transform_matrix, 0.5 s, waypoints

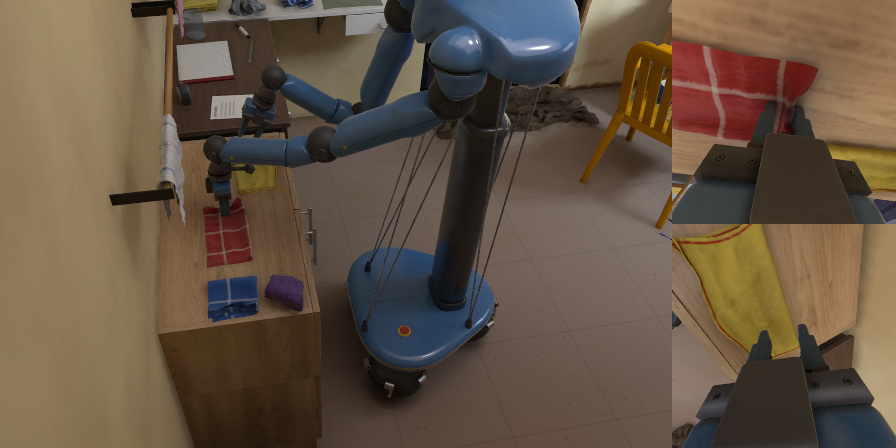R 553 -240 914, 42 0 -91, 90 -9 42, 40. L 649 -23 813, 1 3 -100, -1 -100 -3, 27. Base. Camera 577 1391 2124, -13 -70 -71, -98 18 1
right matrix: 0.083 0.904 0.420 0.553 0.996 -0.091 0.000 -0.240 0.038 0.418 -0.908 0.914; gripper: 0.040
left matrix: 1.000 -0.007 0.010 0.649 -0.007 -1.000 0.029 -0.023 0.009 -0.029 -1.000 0.813; gripper: 0.027
base: 0.000 0.000 0.000

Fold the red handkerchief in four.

right matrix: 0.083 0.904 0.419 0.553 0.996 -0.091 0.000 -0.240 0.038 0.417 -0.908 0.914
left matrix: 1.000 -0.007 0.007 0.649 -0.007 -0.999 0.034 -0.014 0.006 -0.034 -0.999 0.811; gripper: 0.015
